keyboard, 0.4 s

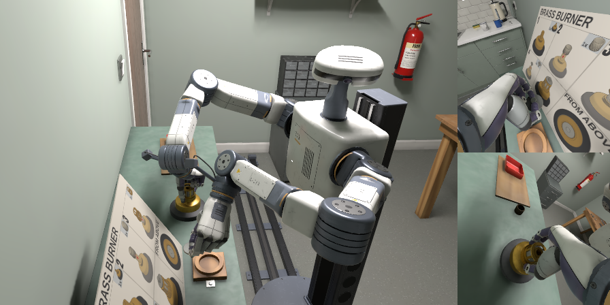R -103 704 974, 0 100 0, 36 0 93, 43, tips 15 17 124, 25 74 125, 6 76 125, -10 42 57, -22 42 51. L -62 634 651, -44 90 -2, -4 0 100, 3, tips 18 -33 106, 18 -58 108, 6 -45 63, -10 -43 56, -22 -42 51. Base. Camera 772, 2 49 87, 100 -5 0

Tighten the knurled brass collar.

R> d2 e47 x15 L> x3
